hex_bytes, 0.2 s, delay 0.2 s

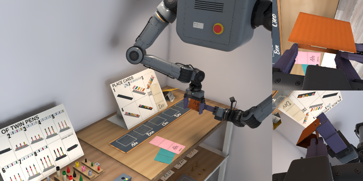R 399 788 1498, -76 0 65, -58 -46 -67, 5. L 336 810 1507, 0 100 0, 76 0 -65, 89. Base. Camera 1004, 0 42 91, 100 -1 0

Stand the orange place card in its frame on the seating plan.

81B7CB76D8008088C6D538887D48197FF803751208800800800
